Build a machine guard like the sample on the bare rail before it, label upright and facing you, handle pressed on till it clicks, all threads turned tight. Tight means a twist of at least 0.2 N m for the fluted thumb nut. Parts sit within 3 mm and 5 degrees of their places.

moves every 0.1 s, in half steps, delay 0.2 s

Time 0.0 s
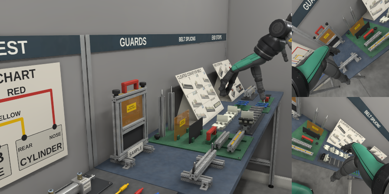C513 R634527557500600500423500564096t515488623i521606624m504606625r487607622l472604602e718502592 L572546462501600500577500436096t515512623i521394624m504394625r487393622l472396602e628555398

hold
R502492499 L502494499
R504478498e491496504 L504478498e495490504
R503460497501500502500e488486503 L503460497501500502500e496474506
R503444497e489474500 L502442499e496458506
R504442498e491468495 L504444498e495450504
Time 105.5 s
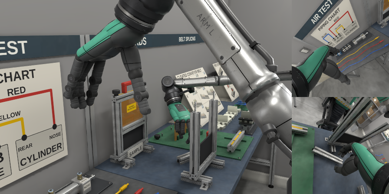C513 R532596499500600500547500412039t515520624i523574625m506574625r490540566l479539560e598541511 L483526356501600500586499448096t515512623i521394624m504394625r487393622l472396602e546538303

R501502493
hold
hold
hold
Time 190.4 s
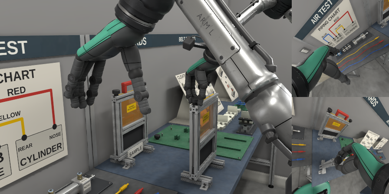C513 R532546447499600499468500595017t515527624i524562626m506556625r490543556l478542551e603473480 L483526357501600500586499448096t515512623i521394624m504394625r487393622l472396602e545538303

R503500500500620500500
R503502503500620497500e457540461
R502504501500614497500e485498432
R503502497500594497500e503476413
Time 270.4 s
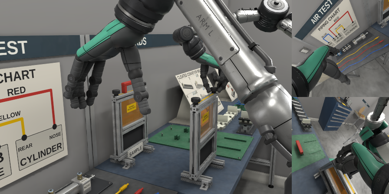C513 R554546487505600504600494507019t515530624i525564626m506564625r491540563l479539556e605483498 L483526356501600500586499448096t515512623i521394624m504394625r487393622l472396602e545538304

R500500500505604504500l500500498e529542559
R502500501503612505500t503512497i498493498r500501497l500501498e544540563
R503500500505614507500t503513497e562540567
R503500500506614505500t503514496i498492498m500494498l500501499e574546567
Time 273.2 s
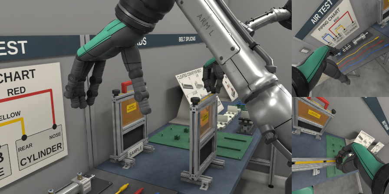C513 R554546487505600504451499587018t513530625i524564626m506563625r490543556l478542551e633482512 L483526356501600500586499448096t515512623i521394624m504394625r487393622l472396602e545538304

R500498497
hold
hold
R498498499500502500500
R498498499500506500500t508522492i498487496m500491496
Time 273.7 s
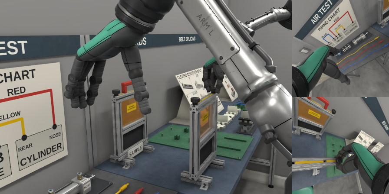C513 R555546487505600504451499587018t514530624i524564626m506563625r490543556l478542551e633481512 L483526357501600500586499448096t515512623i521394624m504394625r487393622l472396602e545538304

R498500499500514500500t508528489i498484494m500488494e489490488
R500500497500524500500
R500498497502532501500t509529489i497484494m499487495
R498498499502536501500
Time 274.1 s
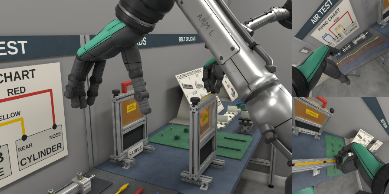C513 R555546487505600504456499590017t513531624i525563625m506562625r490543556l478542551e632481511 L483526357501600500586499448096t515512623i521394624m504394625r487393622l472396602e545538304

R498498499503536500500
R498498499503538500500
R498498499502538501500e472488475
R498498499502538501500
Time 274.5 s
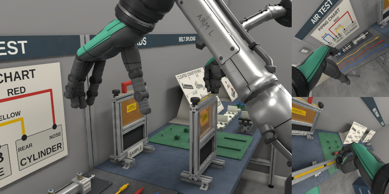C513 R554546487505600504478497598016t513531624i525563625m506562625r490543556l478542551e627479508 L483526356501600500586499448096t515512623i521394624m504394625r487393622l472396602e545538304

R500498497502538501500
R500498497502538501500
R500498500502534501500t511528488i496483494
R500498500502524501500
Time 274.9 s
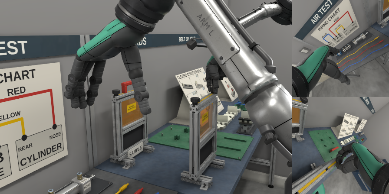C513 R554546486505600504504496600016t513532624i525564625m506562625r490543556l478542551e621477503 L483526356501600500586499448096t515512623i521394624m504394625r487393622l472396602e545538304

hold
hold
R500498500
hold
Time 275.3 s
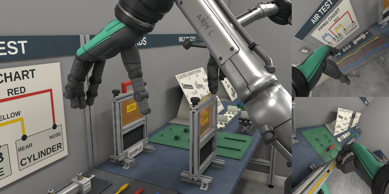C513 R554546486505600504517495598016t513532624i524564625m506562625r490543556l478542551e618477501 L483526356501600500586499448096t515512623i521394624m504394625r487393622l472396602e545538304

R500498500500510500500t512528489m500487494
R500498500500524500500
R500498500502536501500
R498498499502540501500
R498498499502540501500e477498481
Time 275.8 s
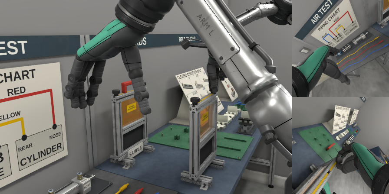C513 R554546487505600504526495596016t513531624i524564625m506562625r490543556l478542551e617477501 L483526356501600500586499448096t515512623i521394624m504394625r487393622l472396602e545538304

R501498498502540501500t514529488m499486493e479492475
R501498498502532501500
R501498498500518500500
R500498500500508500500t516529488
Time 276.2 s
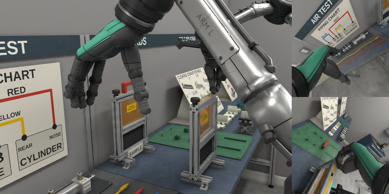C513 R554546486505600504551494586016t511532624i524563625m507563625r490543556l478542551e613476497 L483526357501600500586499448096t515512623i521394624m504394625r487393622l472396602e545538304

hold
hold
hold
R503496500t513522492i498488496m499489495
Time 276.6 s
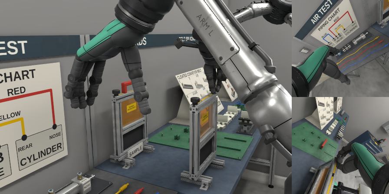C513 R554546487505600504555494584016t512531624i524563625m507563625r490543556l478542551e612476496 L483526357501600500586499448096t515512623i521394624m504394625r487393622l472396602e545538304

R503494500t505508498i499496499m500496499
Rt500499500i500501500m500501500
Rt500499500m500501500
Rt501499500i499502500m500502500
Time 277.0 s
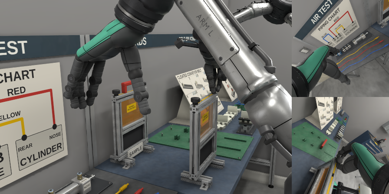C513 R555546486505600503555494584018t511530624i525563626m507563626r490543556l478542551e612476496 L483526356501600500586499448096t515512623i521394624m504394625r487393622l472396602e545538304

Rt501499500i499502500m500502500
Rt502495500i500505500m500505500r500499501l500499501
Rt503490499i500510499m500509499r500500503
Rt503492500i500507500m500507500r500499504l501498505
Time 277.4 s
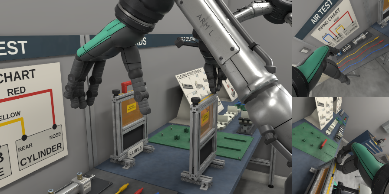C513 R555545486505600504555494583024t512528624i524567626m507566626r490543556l478542551e612476496 L483526356501600500586499448096t515512623i521394624m504394625r487393622l472396602e545538304

Rt502496500i500503500r501497505l501499503
Rt501504500i500497500m500497500r500498507l501499507
Rt500506500i500494500m500494500r500499506
Ri500494500
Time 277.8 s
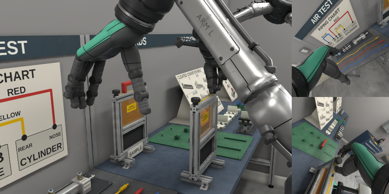C513 R555545486505600504555494583039t515519624i524574626m507574626r490540561l478540555e612476496 L483526356501600500586499448096t515512623i521394624m504394625r487393622l472396602e545538304

Rt500504500i500494500m500495500
Rt500503500i500494500m500494500
Rt500503500i500494500m500494500
Rt500503501i500499500m500494500
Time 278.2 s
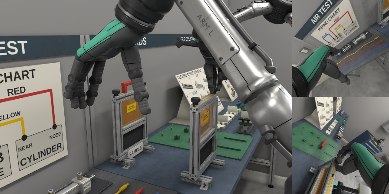C513 R555545486505600504555494583026t515526624i524567626m507567626r490540566l479539560e612476496 L483526356501600500586499448096t515512623i521394624m504394625r487393622l472396602e545538304

Rt500499500i499498499m500498499
Rt501509497i499493498m499495497r500500499l500500499
Rt502520493i498488496m499491495r500500497l500500497
Rt502525491i498486495m499488494l501500497
R501500498500506500500m500488495r500500497
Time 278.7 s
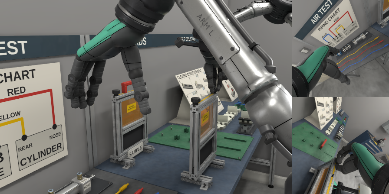C513 R555545487505600504555494583021t515527624i524564626m506563626r490540566l479539560e612476496 L483526356501600500586499448096t515512623i521394624m504394625r487393622l472396602e545538304

R501500498500514500500t503524492i498486496m500487495r500500497l501501498e493498492
R500500500502526501500l501500498e490494484
R500500500502536501500t504525491r500500497l500500498e488488470
R500500500502542501500i497486495m499486494l500500498
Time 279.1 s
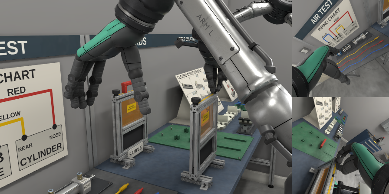C513 R555546486505600503559494581018t514529624i525563625m507563625r490540562l479540556e611476496 L483526356501600500586499448096t515512623i521394624m504394625r487393622l472396602e545538304

R498500499502542501500t505526491r500501497l500500498
R498500499502542501500
R500500500503540502500t509525490r500501498l500501498
R501498498502528501500
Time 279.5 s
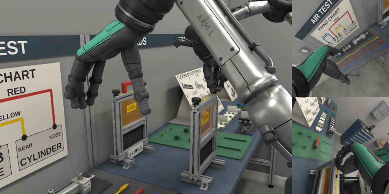C513 R555546487505600503578494563018t511530623i525561625m507563625r490540559l479540553e609475492 L483526356501600500586499448096t515512623i521394624m504394625r487393622l472396602e545538304

Rt512525491m499485493r500501498
R501498498500504500500
Rt514524491i496487495r499501499l500501499
hold
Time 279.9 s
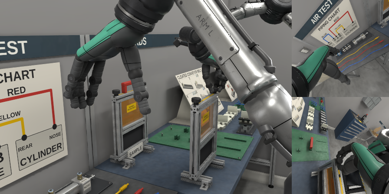C513 R555546487505600503588494547016t508531623i526561625m507563625r490541557l478541552e607476492 L483526356501600500586499448096t515512623i521394624m504394625r487393622l472396602e545538304

Rt509514497i497493498m499491497r500501500
R498496499t500502500i500499500m500499500r501500500l500499501
Rt499499500i500501500m500501500
Ri500501500
R500498497t501498499i500502499m500501499
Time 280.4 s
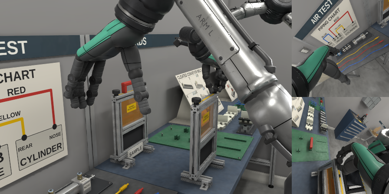C513 R555546487505600504588494547019t508529623i525561625m507564626r490542556l478541551e607476491 L483526356501600500586499448096t515512623i521394624m504394625r487393622l472396602e545538304

Ri500502499m500501499
Rt503492501i500509500m500507499r500498502l501500502
Rt504493501i500511500m499509499r499499504
Rt505494501i498509500m499506500l501499505
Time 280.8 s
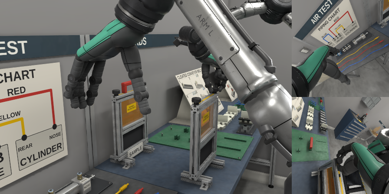C513 R555545486505600503589494546023t508527623i526565625m507567626r491542556l478541552e607476491 L483526356501600500586499448096t515512623i521394624m504394625r487393622l472396602e545538304

Rt504498501i498503500r500499506l500499503
Ri498499500m500499500r500499505
Rt501499500i499499500m500499500r500500504l500500502
R500484500t501499500m500500501r500500502
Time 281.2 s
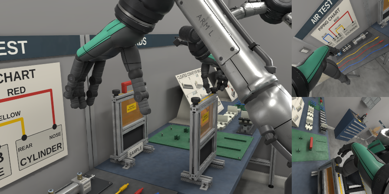C513 R555545486505600503589494546040t513520624i524575625m506575625r490541561l479540556e607476491 L483526356501600500586499448096t515512623i521394624m504394625r487393622l472396602e545538304

R500468500m500501500
R502456501500492500500r500500501l500500502
R503458505500482500500
R507474523500470500500
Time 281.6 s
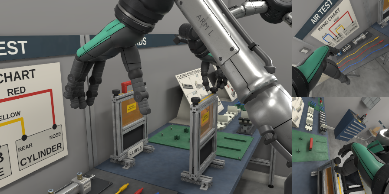C513 R554542486505600503589494546040t515519624i523574625m506574626r490540565l478540558e608475491 L483526356501600500586499448096t515512623i521394624m504394625r487393622l472396602e545538304

R510494542498464499500
R513510557498460499500
R512516561497460500500
R514518562497460500500
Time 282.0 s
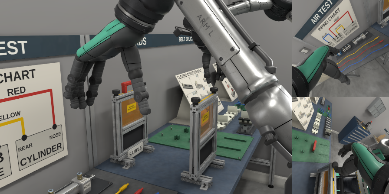C513 R556537490505600504579494561040t515519624i523574625m506575625r490540566l478540559e612474493 L483526356501600500586499448096t515512623i521394624m504394625r487393622l472396602e545538304

R515516561498460499500e547504535
R517516559500458500500e551504533
R515516558500458500500
R514518560500460500500
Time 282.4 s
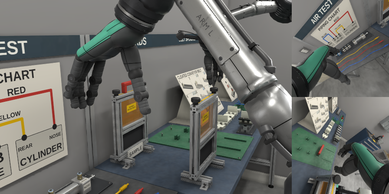C513 R558541503504600503559495581040t515519624i523574625m506575625r490540566l478540559e621475501 L483526356501600500586499448096t515512623i521394624m504394625r487393622l472396602e545538304

R514516562500460500500e556536552
R514516562497460500500e559548557
R514516562497460500500e561560559
R514518560499460502500e562568554
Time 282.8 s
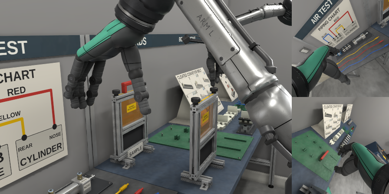C513 R561544515503600503534496594040t515519624i523574625m506575625r490540566l478540559e631479509 L483526356501600500586499448096t515512623i521394624m504394625r487393622l472396602e545538304

R515516561500460500500e563568546
R515518558500460500500e564570538
R513520557500460500500e560568530
R511528547499460502500e557570525
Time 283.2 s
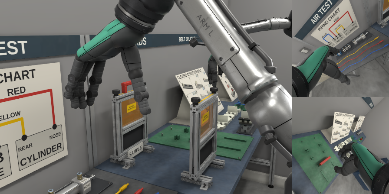C513 R564547527502600502506497600040t515519624i523574625m506575625r490540566l478540559e644492520 L483526356501600500586499448096t515512623i521394624m504394625r487393622l472396602e545538304

R509534540497460500500e552566518
R507542529497460500500e548564513
R507548521500460500500e545560508
R504558511500460500500
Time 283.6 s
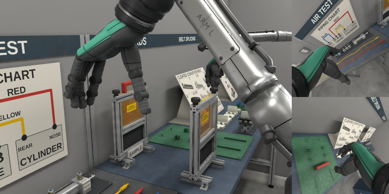C513 R566553537501600502478499598040t515519624i523574625m506575625r490540566l478540559e655505526 L483526356501600500586499448096t515512623i521394624m504394625r487393622l472396602e545538304

R502562504499460502500
R499564502499460502500
R500564500499460502500
R500566500497460500500
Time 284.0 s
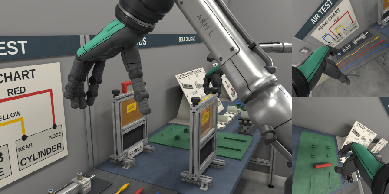C513 R566564540501600501452499588040t515519624i523574625m506575625r490540566l478540559e663516527 L483526356501600500586499448096t515512623i521394624m504394625r487393622l472396602e545538304

R502566501497460500500
R502564501497460500500
R502562501499462502500
R500558500499468502500
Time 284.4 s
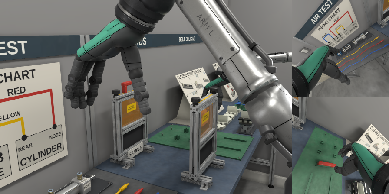C513 R566577540501600500430500571040t515519624i523574625m506575625r490540566l478540559e669522526 L483526356501600500586499448096t515512623i521394624m504394625r487393622l472396602e545538304

R499552502499474502500
R500544500500484500500
R500538500
R500524500
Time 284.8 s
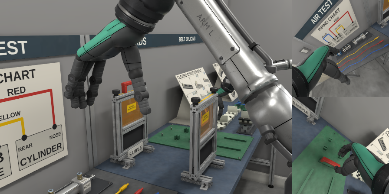C513 R566588540500600500415501553040t515519624i523574625m506575625r490540566l478540560e671526525 L483526356501600500586499448096t515512623i521394624m504394625r487393622l472396602e545538304

R500510500
hold
hold
hold
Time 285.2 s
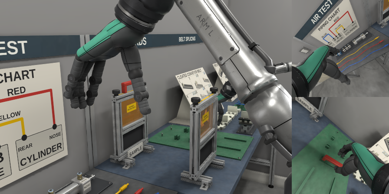C513 R566594540501600500414501550040t515519624i523574625m506575625r490540566l478540560e670526526 L483526356501600500586499448096t515512623i521394624m504394625r487393622l472396602e545538304

R500516500499500502500t500505500i500496500m500495500
R497532500
R497542500t500505500i500496500m500495500e490510502
R498538499t500504500i500496500m500495500e492512501
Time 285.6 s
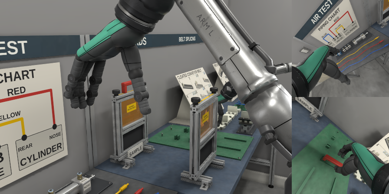C513 R567596540500600499414500551035t515522624i523572625m506572625r490540566l478540560e670526526 L483526356501600500586499448096t515512623i521394624m504394625r487393622l472396602e545538304

R500526500t500504500m500495500
Rt500504500i500496500m500495500
Rt500504500i500497500m500495500
Rt500504500i500496500m500495500
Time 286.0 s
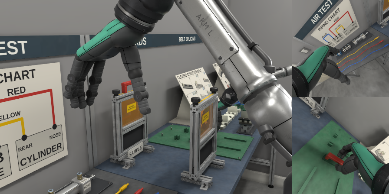C513 R566602540500600499414500551025t515527624i523567625m506566625r490540566l478540560e669528526 L483526356501600500586499448096t515512623i521394624m504394625r487393622l472396602e545538304

Rt500504500i500496500m500495500
Rt500504500m500495500
Rt500499500i500496501m500500499
Ri500496500m500501499
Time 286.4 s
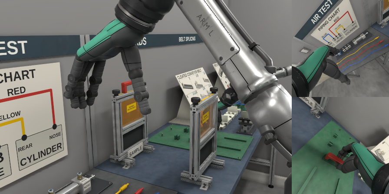C513 R566602540500600499414500551016t515530625i523563625m506561626r490540566l478540560e669528526 L483526356501600500586499448096t515512623i521394624m504394625r487393622l472396602e545538304

Ri500495500
Rt500506499i500498499m500498500
Rt501513497i499496499m500495499r500500498l501500498
R500490500t502519494i499493497m499492497r500500497
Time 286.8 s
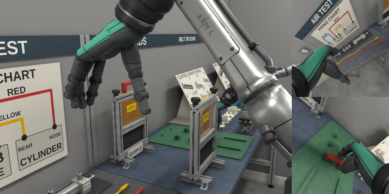C513 R566602540500600499414500551017t515529625i524559626m506561625r490540566l478540560e669528526 L483526356501600500586499448096t515512623i521394624m504394625r487393622l472396602e545538304

R500474500t502518494i498491497m499492497r500500497l501500497
R500450500m499491496r500500497
R501432498i498490497r500500497l501500498
R500412500r500500497l500500498
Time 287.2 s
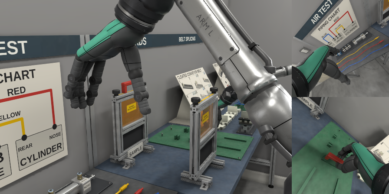C513 R566599540500600499414500551013t515532624i524560626m506560625r490540563l479540557e669528526 L483526356501600500586499448096t515512623i521394624m504394625r487393622l472396602e545538304

R500396500t501517495r500500497l500500498
R500384500
R500380500r500501497l500501498
R501380498
